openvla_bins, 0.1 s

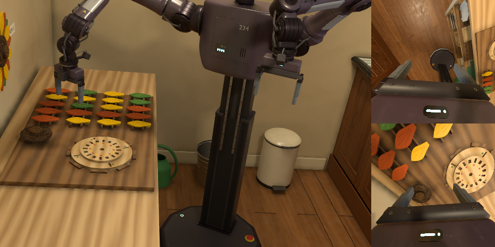R -446 -106 1783, -10 88 47, 85 32 -43, 103. L 275 -87 1428, -10 88 47, -92 -26 29, 110. Base. Camera 980, 10 -88 -46

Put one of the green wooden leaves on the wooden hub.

127 125 145 126 141 136 162 128 128 128 128 128 128 255 128 128 128
